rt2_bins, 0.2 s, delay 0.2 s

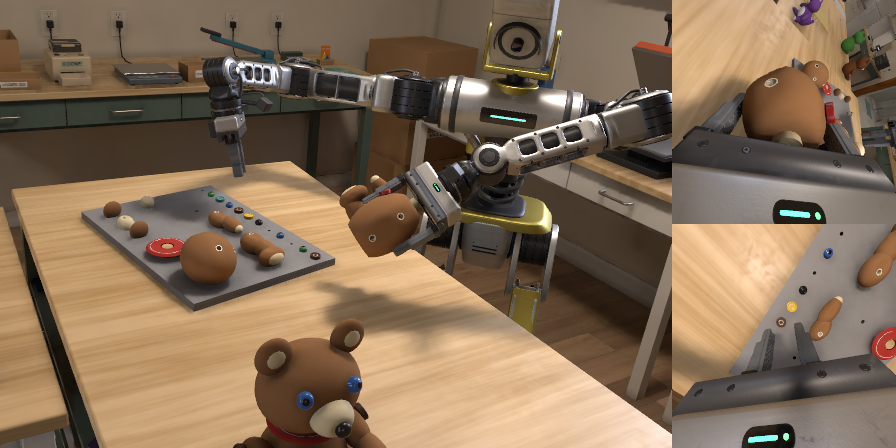R 297 -538 118, 4 24 -97, 96 26 11, 30. L 529 -167 154, 44 -73 -52, -56 -67 48, 98. Base. Camera 1607 17 625, -89 -22 -40, -28 96 8

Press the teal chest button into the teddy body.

0 119 114 115 126 134 111 186 128 128 128 128 128 128 51 128 128 128
